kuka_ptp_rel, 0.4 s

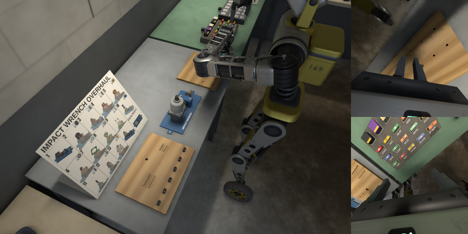R joints 104 93 -101 115 -89 93 -128, 330 -431 189, 0 0 -100, -50 -87 0, 110. L joints 72 -2 -95 91 -108 86 35, 327 -98 58, 0 0 -100, 86 50 0, 20. Torso joints 482. Base. Camera 131 927 911, 25 -56 -79, -91 -41 0

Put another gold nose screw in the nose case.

L: PTP_REL {A1 -0.59, A2 -0.14, A3 -0.58, A4 -0.59, A5 -0.55, A6 -0.63, A7 -0.19}
